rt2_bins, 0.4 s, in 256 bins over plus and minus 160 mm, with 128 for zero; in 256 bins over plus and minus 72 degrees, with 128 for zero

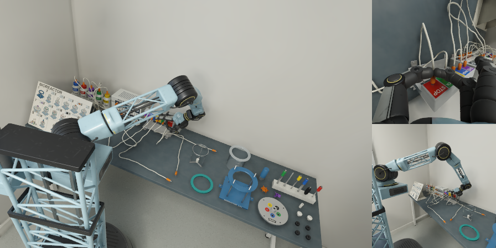R 712 -296 915, 8 65 -76, 17 74 65, 0, tips 0 -13 159, 30 103 172, 0 8 161, -30 103 172. Base. Camera -588 -432 2015, 78 1 -62, 15 -97 17

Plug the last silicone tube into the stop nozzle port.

0 134 128 128 128 128 128 255 128 130 127 128 133 125 128 126 126 128 132 125 128 128 128
